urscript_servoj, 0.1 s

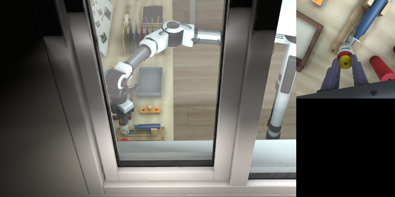R joints -5 95 -86 72 -86 96 -164, 704 409 100, -1 -1 -100, -88 48 1, 22. Torso joints 553. Base. Camera 176 1437 1433, 25 -64 -73, -95 -31 -6
servoj([-0.0938, 1.6591, -1.5010, 1.2496, -1.4975, 1.6730, -2.8608])
rq_move(203)
set_torso([0.553])
set_base([0.000, 0.000, 0.0000])

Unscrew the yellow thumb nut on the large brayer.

servoj([-0.0948, 1.6589, -1.5008, 1.2508, -1.4983, 1.6728, -2.9064])
rq_move(178)
set_base([0.000, 0.000, -0.0001])
